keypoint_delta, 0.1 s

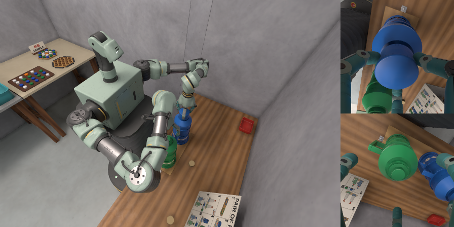R -5 676 419, 0 100 0, 56 0 83, 127, tips 0 -72 147, 62 35 147, -62 36 147. L 118 721 594, 0 100 0, 95 0 30, 55, tips 0 35 145, 31 -18 146, -31 -18 145. Base. Camera 1025, 3 78 63, 100 -4 0

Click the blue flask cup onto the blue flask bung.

R500500500497500496502500504t500501500i500500500m500500500 L500504499485500496514500505t500472488i463521479m536520480 B500500500
